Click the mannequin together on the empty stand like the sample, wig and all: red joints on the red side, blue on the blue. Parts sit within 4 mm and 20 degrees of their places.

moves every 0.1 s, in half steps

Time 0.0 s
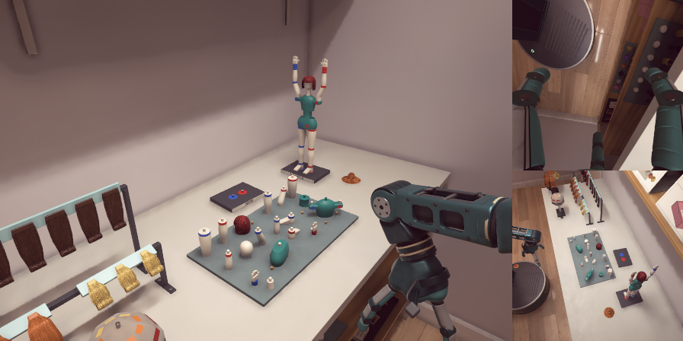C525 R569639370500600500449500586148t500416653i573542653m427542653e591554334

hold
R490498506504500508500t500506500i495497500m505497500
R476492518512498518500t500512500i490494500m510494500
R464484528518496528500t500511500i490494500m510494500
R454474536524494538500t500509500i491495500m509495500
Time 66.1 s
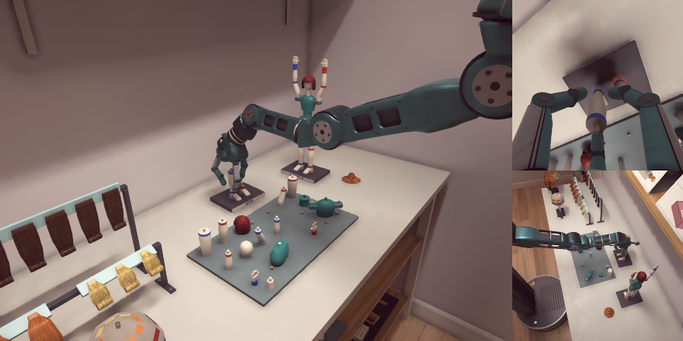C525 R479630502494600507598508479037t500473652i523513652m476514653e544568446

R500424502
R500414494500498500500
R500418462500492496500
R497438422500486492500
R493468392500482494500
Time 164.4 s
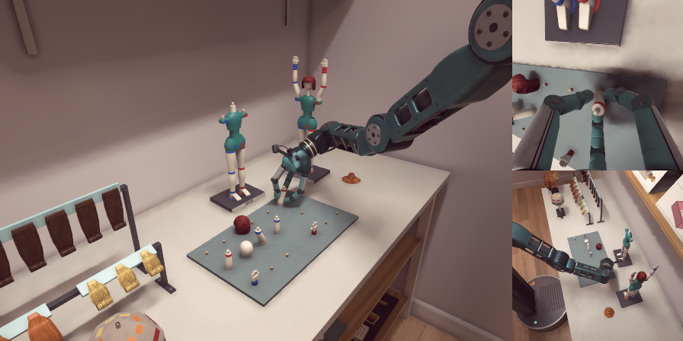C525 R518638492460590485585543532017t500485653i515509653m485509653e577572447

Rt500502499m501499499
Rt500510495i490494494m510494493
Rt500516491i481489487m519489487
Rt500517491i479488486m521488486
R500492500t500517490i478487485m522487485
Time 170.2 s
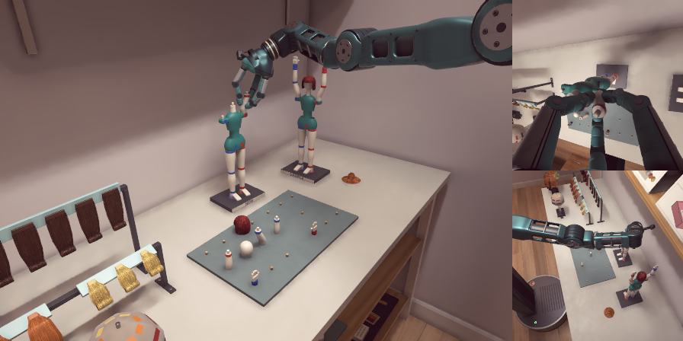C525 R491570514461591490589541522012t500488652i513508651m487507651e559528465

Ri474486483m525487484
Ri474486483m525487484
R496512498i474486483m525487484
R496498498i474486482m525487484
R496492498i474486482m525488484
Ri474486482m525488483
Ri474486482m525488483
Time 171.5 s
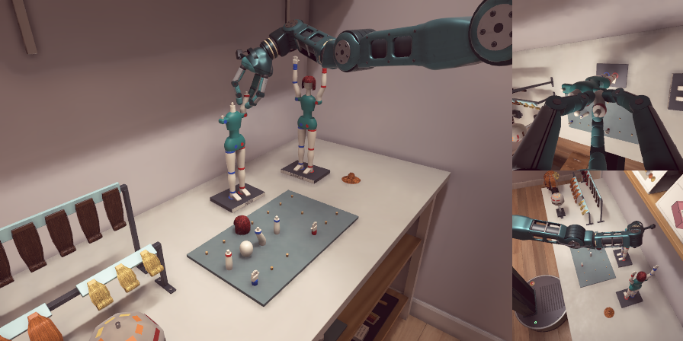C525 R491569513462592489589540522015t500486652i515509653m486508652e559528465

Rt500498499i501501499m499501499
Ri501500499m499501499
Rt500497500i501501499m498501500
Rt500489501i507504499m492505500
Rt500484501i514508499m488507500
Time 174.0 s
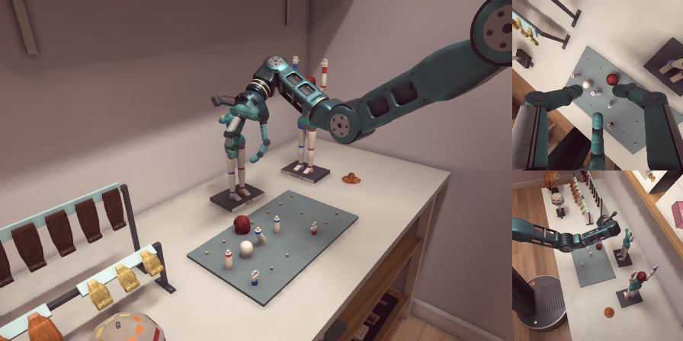C525 R489592458476592470556539573052t500466652i530517652m471517653e553563443

R501590414504476504500
R505592412506474504500
R507590416508474504500
R509588422510476506500
R510584432510478506500
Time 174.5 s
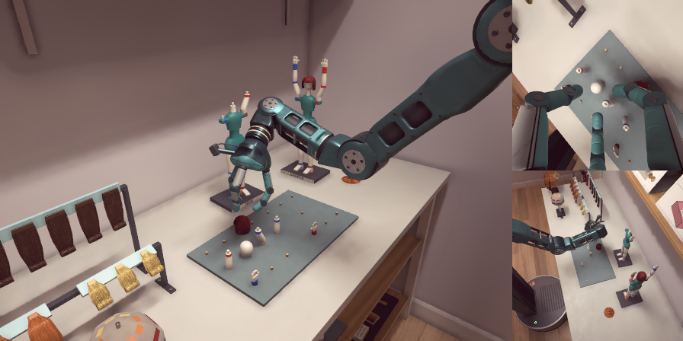C525 R490615437479593471536535587052t500466652i530517652m471517653e557577427

R510578446508482506500
R506568466506488504500
R504558484
R502538494500498500500
hold
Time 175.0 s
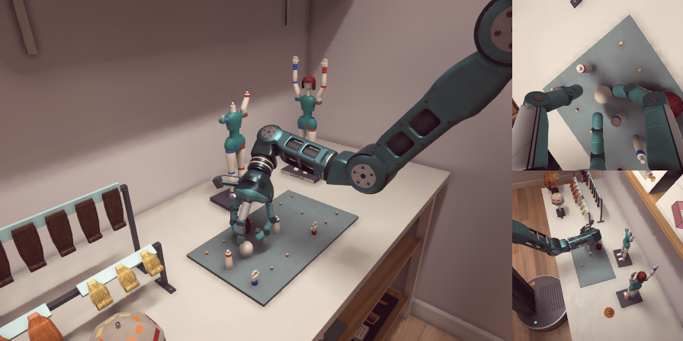C525 R491630430479594473528532590052t500466652i530517652m471517653e560582420

R500502500
hold
hold
R500506502
R500516504
R500528504
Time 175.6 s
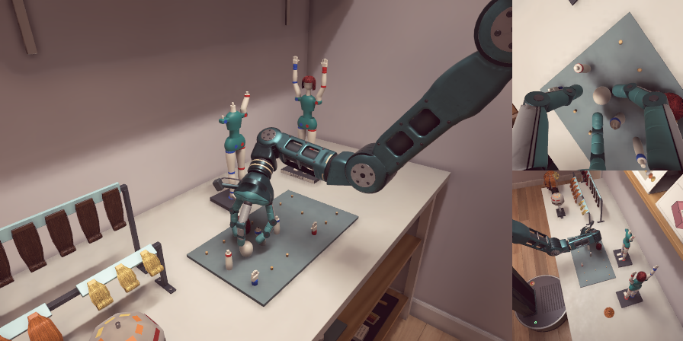C525 R491632431479594473529532590052t500466652i530517652m471517653e560582421

R500540502502500500500
R500538500
R500528498
R500514500
R500506500
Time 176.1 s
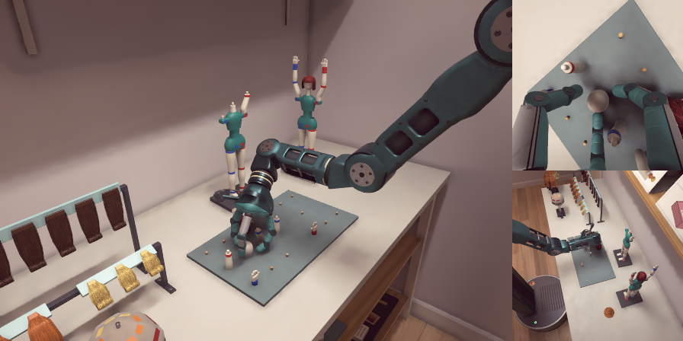C525 R491639431479594474528532590052t500466652i530517652m471517653e559581421

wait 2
Rt500503500i497498500m503498500
Rt500508500i492496500m508495500
Rt500511500i490494500m511494500
Rt500511500i490494500m509495500
Rt500506498i492495497m508495496
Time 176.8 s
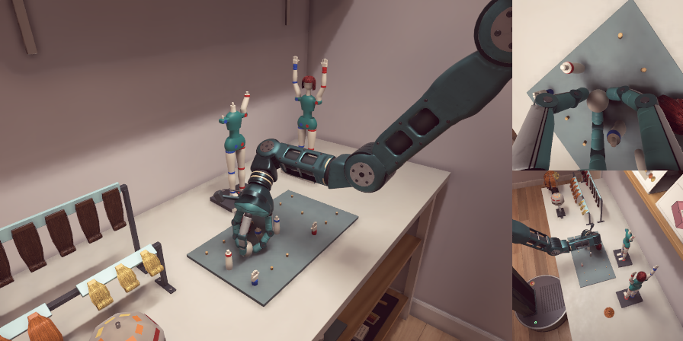C525 R491639431479594474528532590030t500477653i520512653m479512653e559581421

Rt500512495i484491492m517490491
R500496500t500517492i478487487m523487486
R500484500
R500466500t500517492i478487487m523487487
R496446502498500500500i477487486m524486486
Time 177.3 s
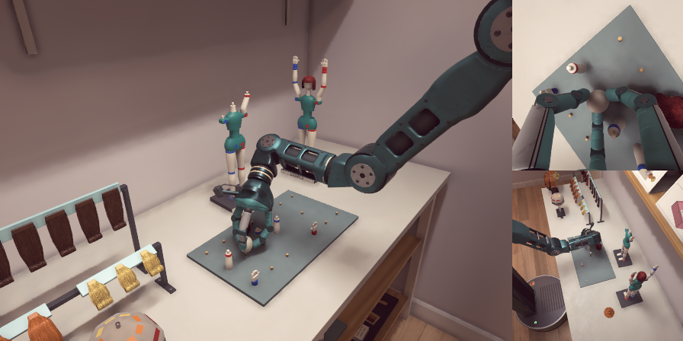C525 R491635431479594474528532590027t500478651i519511652m481511652e560582421

R492430508496504498500t500517491
R484412528494508496500t500518491i476486485m524486485
R478400552494512496500m525485485
R474396572496516498500t500518491i475486484m525485484
R479402582496518498500t500519491m526485484
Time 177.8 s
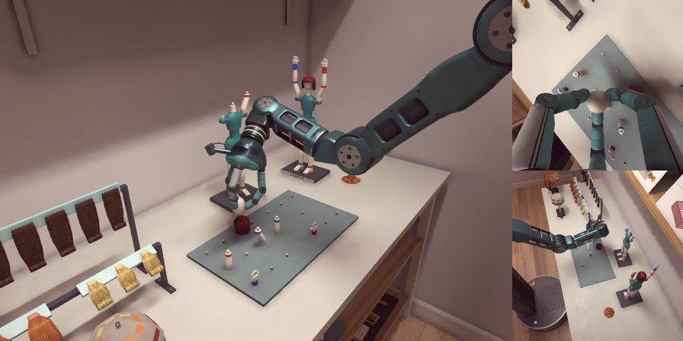C525 R487613440478594472537534586027t500479651i519511652m481511652e555575428

R481404588498518498500
R483406590500520500500
R485406590502522500500
R487408590502524500500
R489408590502526500500
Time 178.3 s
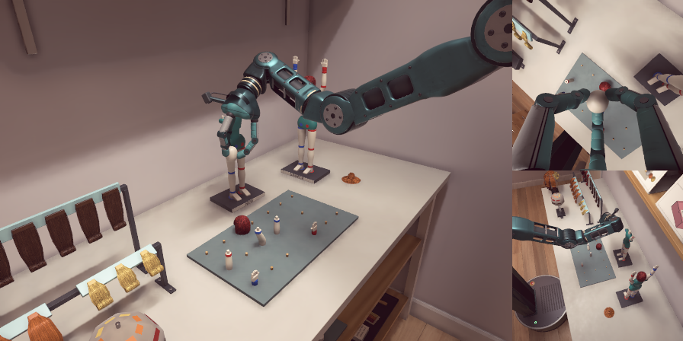C525 R483588464474594476552534578027t500479651i519511652m481511652e549558444

R493408592502528500500
R495408592502530502500
R495408590504532502500
R499412590504534502500
R501420588504536500500
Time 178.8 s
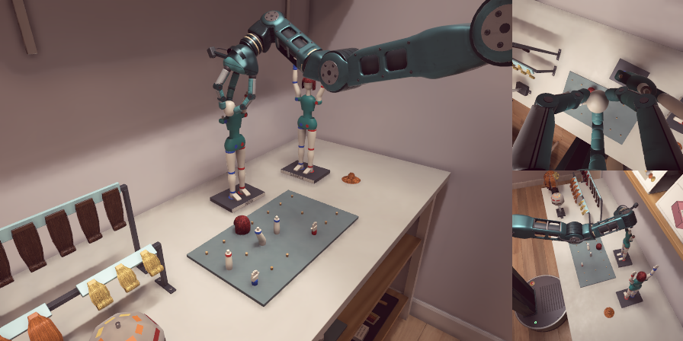C525 R481563490468594487573534559027t500479651i519511651m481511652e549537456

R503434582504536500500
R504450572504532500500
R504472554504524500500
R504492536504518500500
R502514518
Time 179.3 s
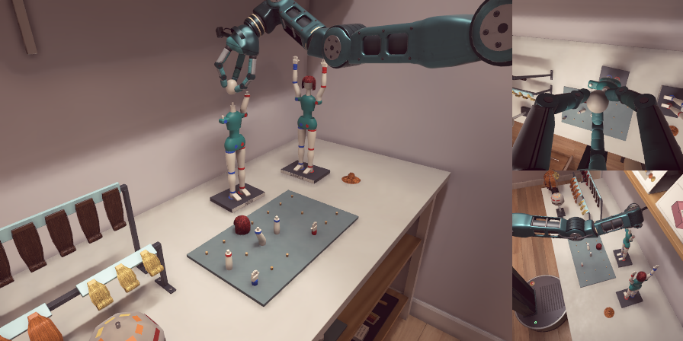C525 R483554505466594497585532541026t500479651i519511651m481511652e551525461

R500526506
R498520500
hold
hold
R500500498502500500500
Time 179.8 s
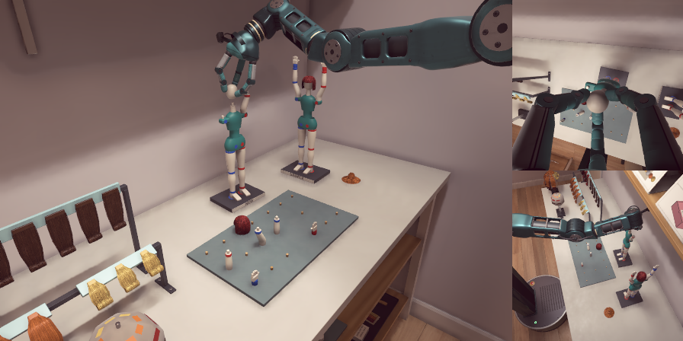C525 R482557506466594497585532541026t500479651i519511651m481511652e551527461

R502508498506500498500
R502514496512500496500
R500514498
R500510498
R500508500
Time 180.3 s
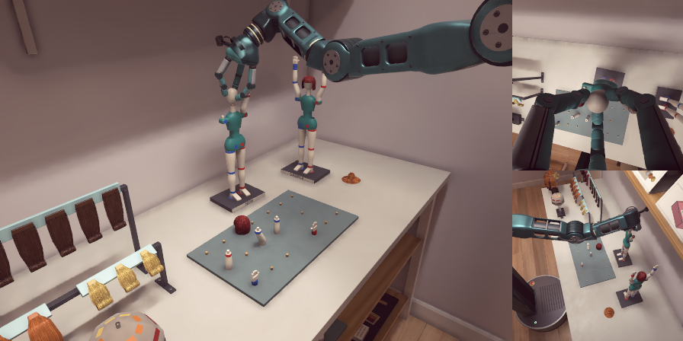C525 R483560505468595503586528543026t500479651i519511651m481511652e551532459

R502508500
R502508500
R500508500
hold
hold
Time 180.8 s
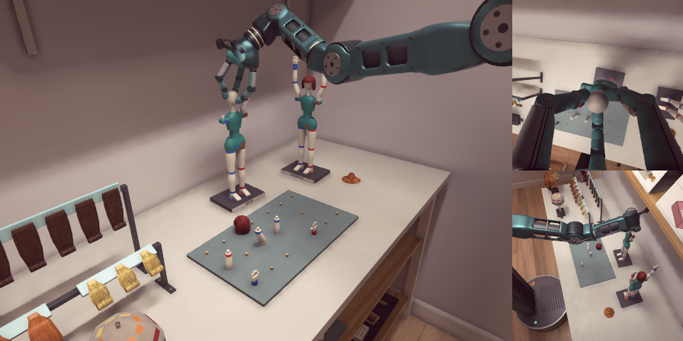C525 R483562505468595503586528543026t500479651i519511651m481511652e551533459

hold
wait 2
R500508500
R500516500
R500518500
R500522500
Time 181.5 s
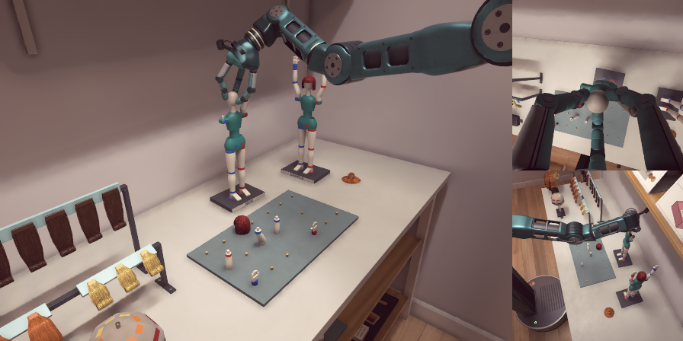C525 R483563505467594503586528543026t500479651i519511651m481511651e551534459

R500522500
hold
Rt500519490i475486484m525485485
hold
R500518500
R500506500
R498496502
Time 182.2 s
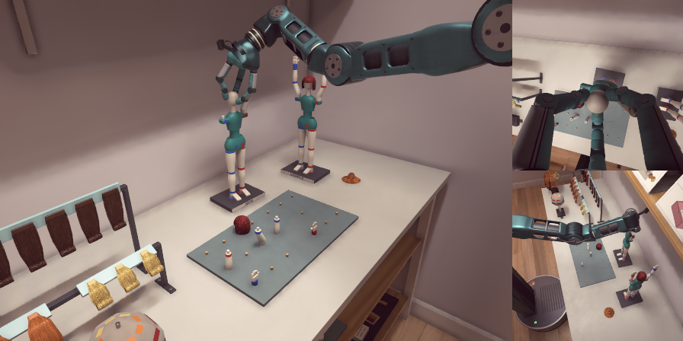C525 R483563505467594503586528543026t500478651i519511651m481511651e551534459

R498494502
R500494500
hold
hold
hold
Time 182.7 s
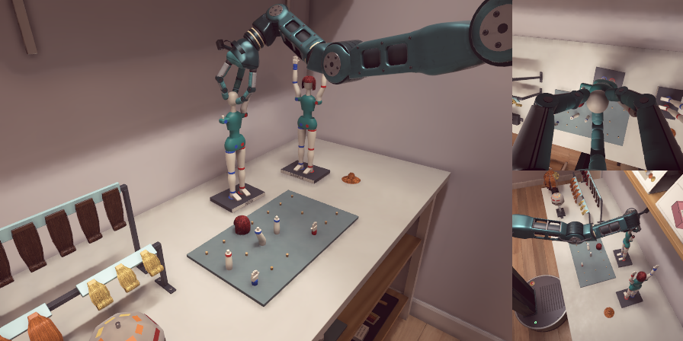C525 R483563505468595502586528543026t500479651i519511651m481511652e551533459

Rt500513494i483491491m517490491
Rt500503499i496498499m504497499
R500494498t500499500i501500500m499500500
Rt500499500
Rt500498499i501501499m499501499
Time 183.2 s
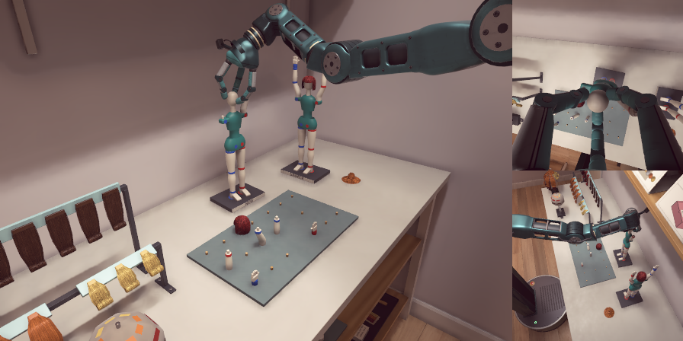C525 R483562505468595503586528543031t500477651i521512652m479512652e551533459

Ri501501499m499501499
Rt500493501i507504500m493504500
Rt500487501i512507500m488507500
Rt500487502i512507501m489507501
Rt500491501
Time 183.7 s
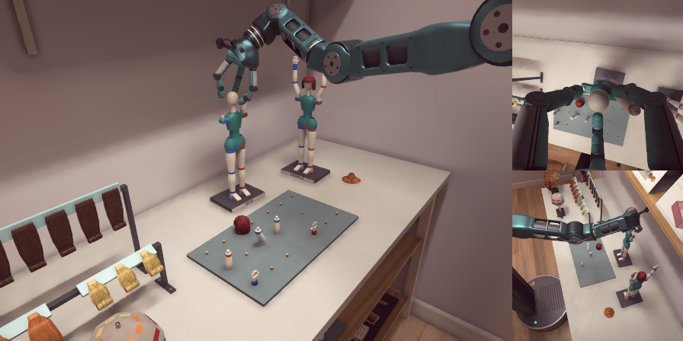C525 R483562505468595503586528543054t500465652i531518652m469518652e551533459

hold
hold
R500496500
R500486500
R500472500
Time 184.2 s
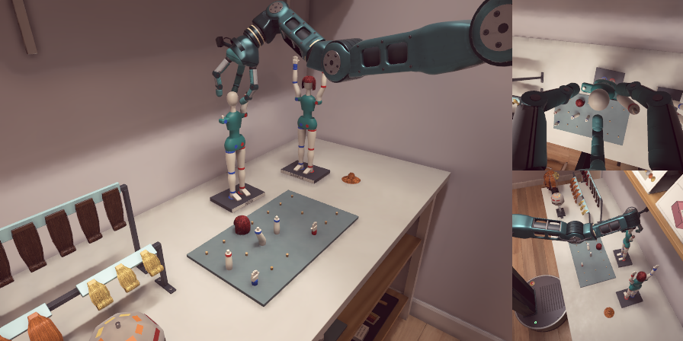C525 R483560505468595503586528543062t500461653i534520652m466519653e551532459

R502460500
R500456496500498502500
R490464486500490512500
R480480474500480520500
R470500462504470520500
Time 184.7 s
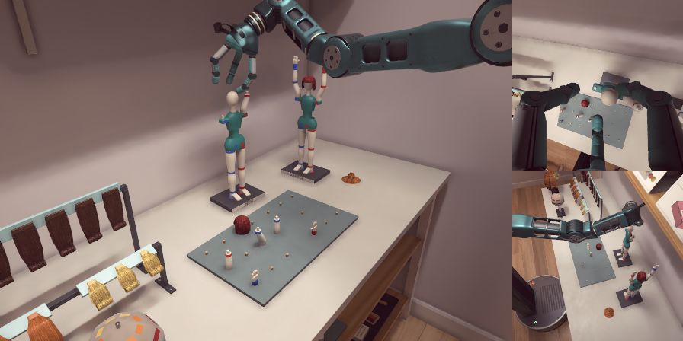C525 R480552502459591500578535551062t500461653i534520652m466519653e551530460

R464518454512464514500
R464542446516462506500
R470562442518462498500
R480576442518464492500
R488586442518464488500
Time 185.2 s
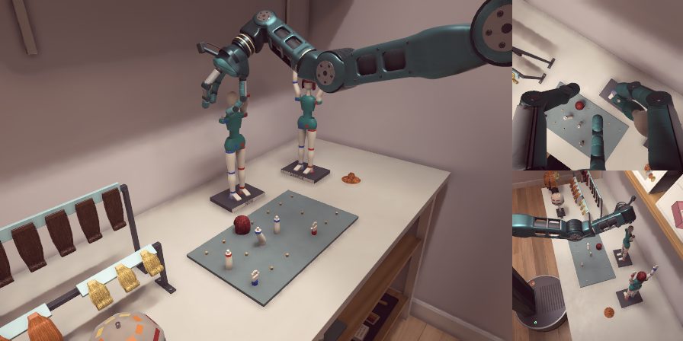C525 R472566487459591499556526579062t500461653i534520652m466519653e546537454

R496592442516466486500
R502598444514468484500
R510606446514470484500
R516610446512472486500
R522612448510472486500
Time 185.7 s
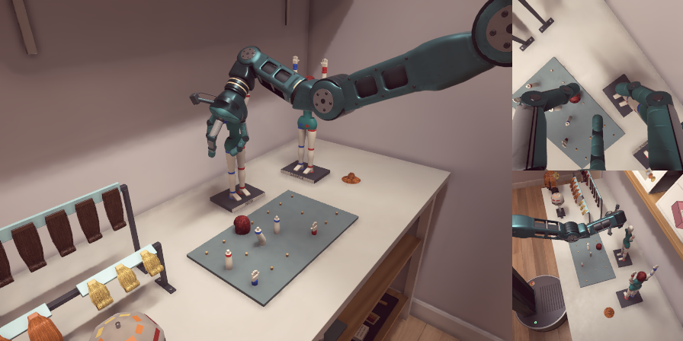C525 R474593473471596501534509594062t500461653i534520652m466519653e543549445

R526610450508474486500
R532610450508474486500
R536604452508474488500
R538592454506472488500
R538576460504472490500
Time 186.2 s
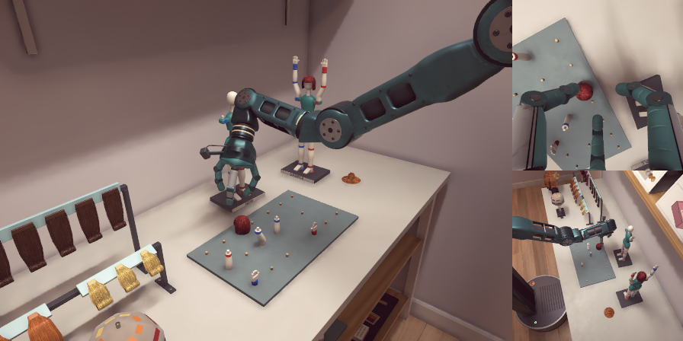C525 R483620461482598501510500599062t500461653i534520652m466519653e545562435

R536556470502472492500
R528538480500478492500
R516532490500488494500
R504528498500496498500
hold
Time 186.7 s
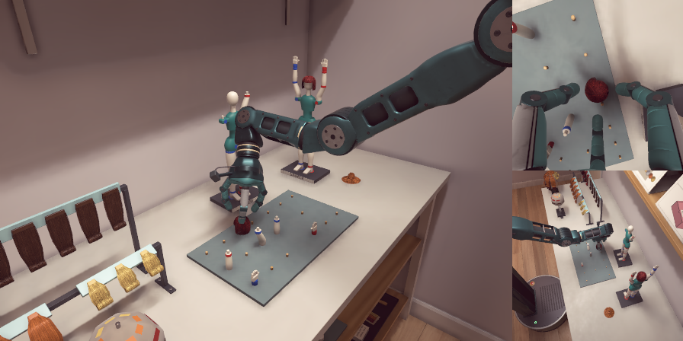C525 R488630457486599500497500600062t500461653i534520652m466519653e546565433

hold
R500500500
hold
R500502500
R500510500
R498522500
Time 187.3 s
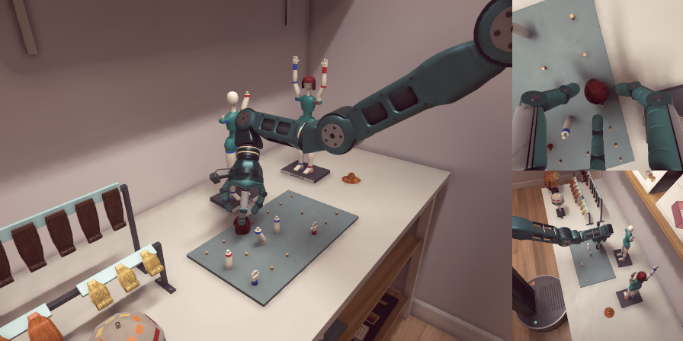C525 R488630457486599500497500600062t500461653i534520652m466519653e546565433

R498532500
R500532500
R500526500
R500518500
hold
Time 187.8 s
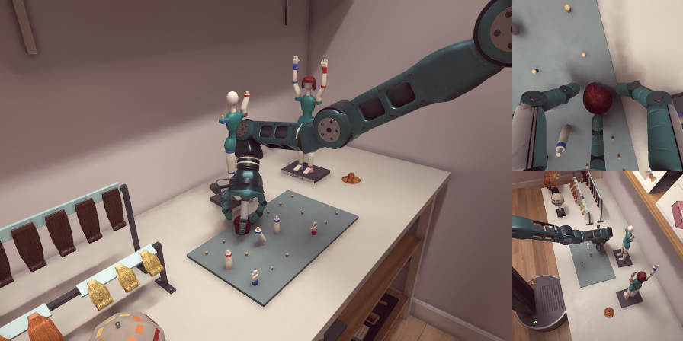C525 R488638457486599500497500600062t500461653i534520652m466519653e544562434

R500502500
hold
hold
Rt500504500i497498500m504498500
Rt500510500i492495500m509495500
Rt500513500i490494500m511494500
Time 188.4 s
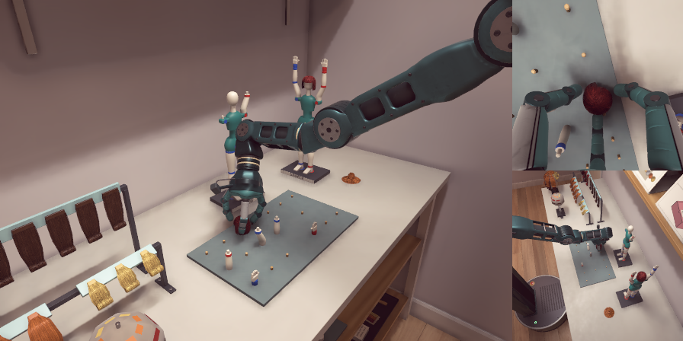C525 R488638457486599500497500600050t500467653i530517653m471517653e544562434

Rt500508500i490494500m509495500
Rt500505498i493496498m507496498
Rt500513495i484491493m517490492
R500496500t500521490i475485486m526485485
R500480500t500521490i473485485m527485484
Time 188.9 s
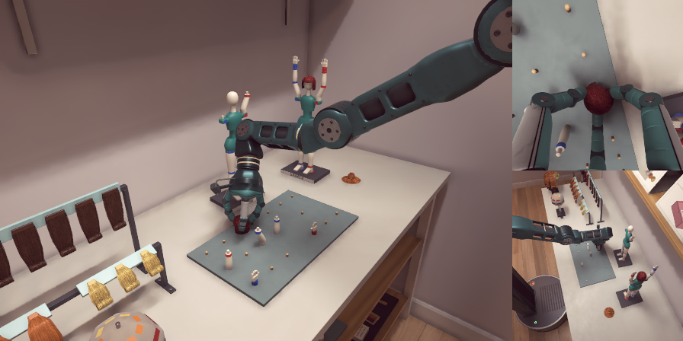C525 R488637457486599500497500600038t500474652i525515652m477514652e544562434

R500466500i473484485
R500460504504496504500t500520491
R498466510510486508500i473484484
R494484520518474514500
R492502530524462518500
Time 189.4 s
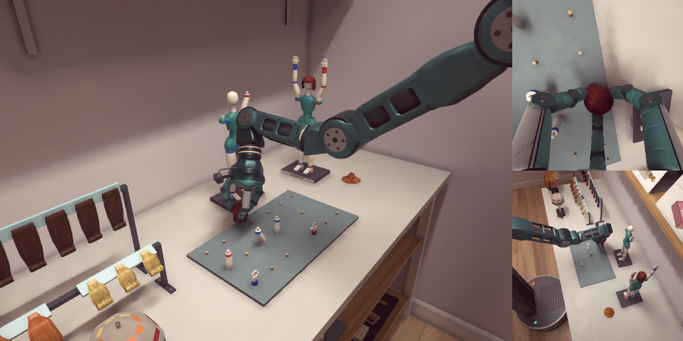C525 R487630460478597507485490598038t500474651i525514652m477513652e547567432

R496510532528454518500
R502512532528448516500
R508510530528446514500
R512508530526444514500
R516506526526442510500
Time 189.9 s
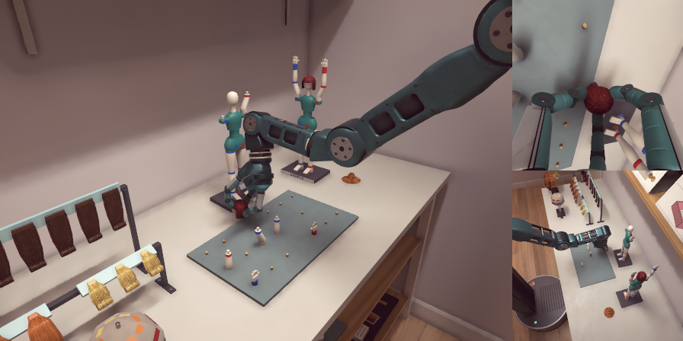C525 R488632468460590515445463575038t500474651i525514652m477513652e551571430

R518502524526440508500
R524500520524440506500
R530500518522440502500
R538498516522438500500
R542496512520438496500
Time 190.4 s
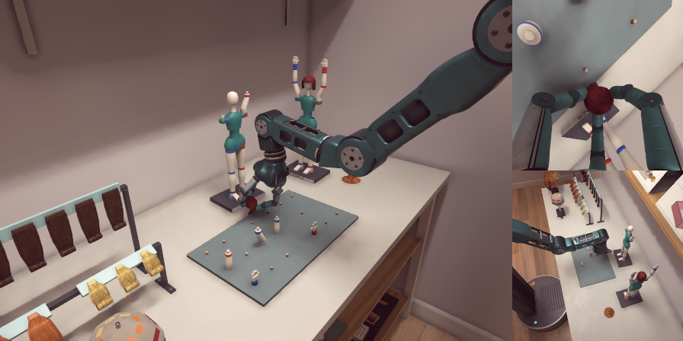C525 R495632473450586508418450527038t500474651i525514652m477513652e557576428

R548494510518438494500
R554494506518438490500
R562492504516440486500
R568492502514442482500
R578494501512444478500
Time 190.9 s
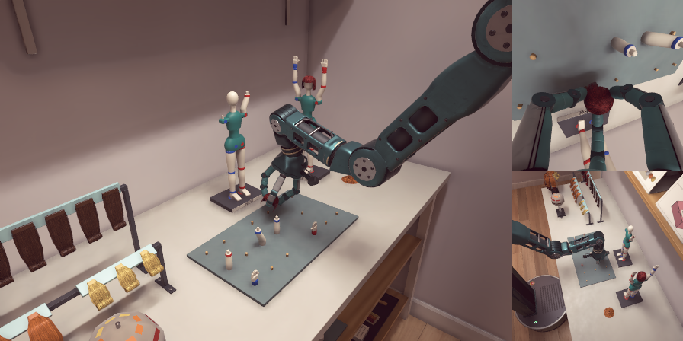C525 R512630474460592495412461473038t500474651i525514652m477513652e563581426

R586498501512446472500
R594498499508450466500
R598498495506454462500
R598498495504460460500
R590502493502466460500
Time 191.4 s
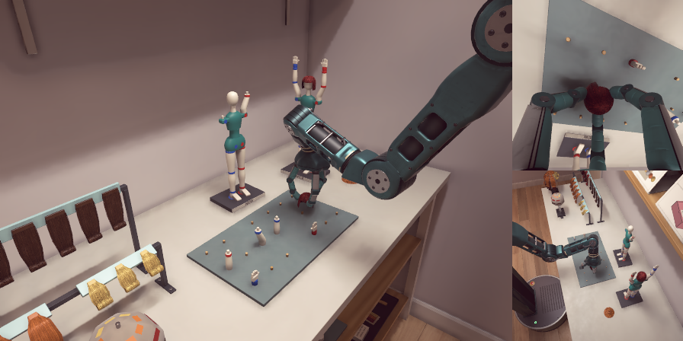C525 R535630474490599491422486439038t500474651i525514652m477513652e570586421

R572508496500474466500
R552518496498482476500
R526526498500492488500
R508530498500498494500
R500518500
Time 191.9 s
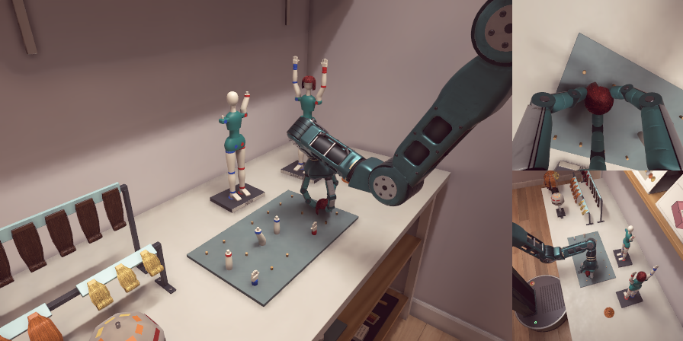C525 R547635472510599490429500429038t500474651i525514652m477513652e573588418

hold
hold
R500500500
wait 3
R500502500
hold
Ri472484484m526486486
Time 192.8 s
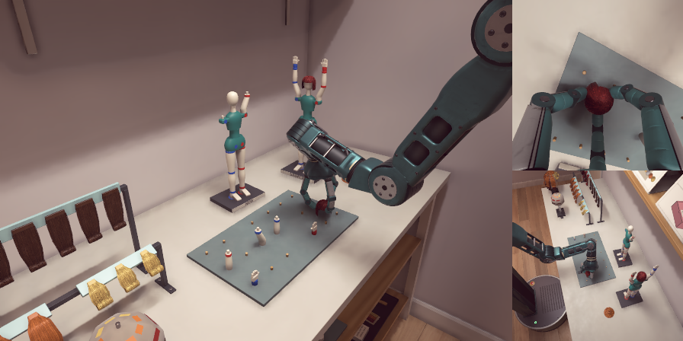C525 R547636473510599490429500429038t500474651i525514652m477513652e572588418

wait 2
R500502502m526486486
R500506502502502500500m526486486
R500510502502502498500m526486486
R500510500m526486486
R500508500m526486486
